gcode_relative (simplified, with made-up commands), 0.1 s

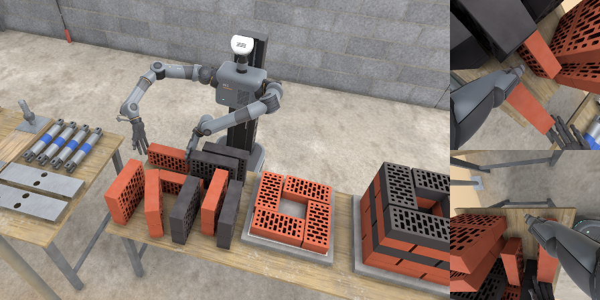R 651 -344 204, 56 80 -19, -11 -16 -98, 27, tips 58 103 74, 33 142 97, 6 151 104, -23 154 82. L 572 -173 196, 23 -91 -35, -29 -41 86, 31, tips 58 -103 74, 33 -143 96, 6 -159 94, -23 -149 89. Base. Camera 1645 458 1455, -66 -22 -72, -36 93 5

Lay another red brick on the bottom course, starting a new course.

T1 G91 G1 X-0.1 Y-0.4 Z16.7 A0.0 B0.0 C0.0 S29.4
T1 M100 (middle) 0.0 -0.2 -1.9
T1 M100 (ring) 0.0 -2.0 -0.1
T2 G91 G1 X-0.2 Y0.2 Z15.9 A0.0 B0.0 C0.0 S16.2
T2 M100 (middle) 0.0 1.4 0.6
T2 M100 (ring) 0.1 1.5 1.6
